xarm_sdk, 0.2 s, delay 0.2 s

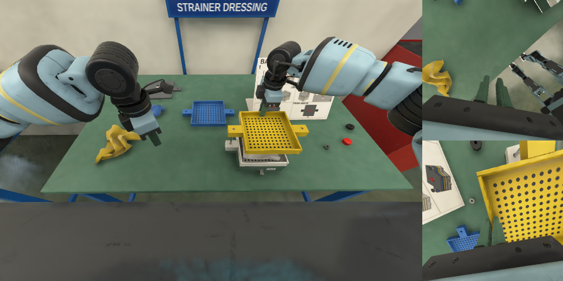R 573 -207 174, -1 0 -100, -100 -1 1, 6. L 396 166 235, 1 -1 -100, -85 -53 0, 16. Base. Head 0 54. Camera 149 0 573, 58 0 -81, 0 -100 0
right.set_servo_cartesian([573.4, -206.9, 174.1, 179.6, 0.3, -89.7])
right.set_gripper_position(44)
left.set_servo_cartesian([395.9, 165.6, 234.6, -179.8, -0.8, -58.0])
left.set_gripper_position(122)
base.move(0.0, 0.0, 0.0)
head.move(-0.1, 54.5)

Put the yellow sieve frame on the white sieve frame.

right.set_servo_cartesian([572.9, -206.9, 170.8, 179.1, 0.3, -89.7])
right.set_gripper_position(4)
left.set_servo_cartesian([395.7, 165.6, 234.7, -179.8, -0.8, -58.0])
base.move(0.1, 0.1, 0.0)
head.move(-0.2, 54.4)
